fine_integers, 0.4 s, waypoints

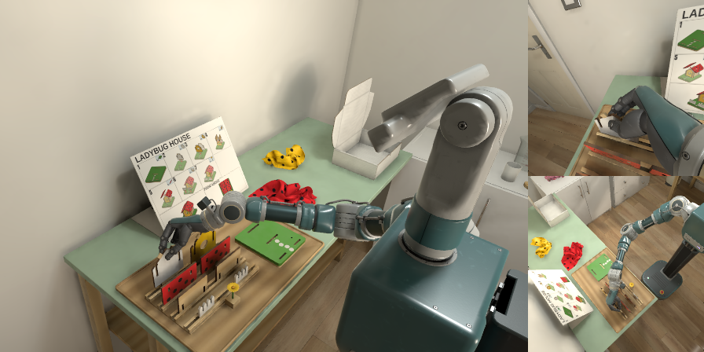R 649 -1 129, -2 71 -71, 100 2 0, 1, tips 15 39 124, 23 55 125, 6 54 126, -9 41 58, -21 39 53. Base. Camera -3 489 903, 49 -68 -54, -78 -62 7
64944,-73,12886,-17363,-17744,-7195,80,1509,3852,12435,2319,5463,12548,577,5403,12552,-943,4075,5784,-2092,3919,5282,0,0,0

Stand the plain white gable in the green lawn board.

64573,-3954,20406,-17354,-17886,-7134,0,1710,5553,11835,2164,4651,12242,527,4444,12075,-1043,4161,5619,-2129,4105,5114,-8,-13,1
